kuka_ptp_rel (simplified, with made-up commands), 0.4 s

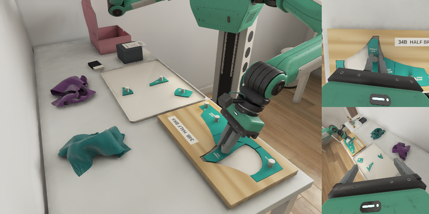R joints 64 49 -21 131 -99 94 32, 501 -206 382, 60 49 -64, 59 -81 -7, 110. L joints 77 51 -83 68 -90 62 -17, 759 417 42, 32 -21 -92, -53 -85 0, 14. Torso joints 562. Base. Camera 1219 616 501, -60 -57 -56, -67 74 -3

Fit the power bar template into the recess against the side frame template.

R: PTP_REL {A1 -0.30, A2 0.08, A3 0.03, A4 0.14, A5 -0.13, A6 -0.16, A7 -0.05}
L: PTP_REL {A1 0.85, A2 -0.82, A3 -2.03, A4 0.84, A5 -1.82, A6 -1.41, A7 7.35}
L: GRIP(8.0)
SET_torso({t1 1.6})
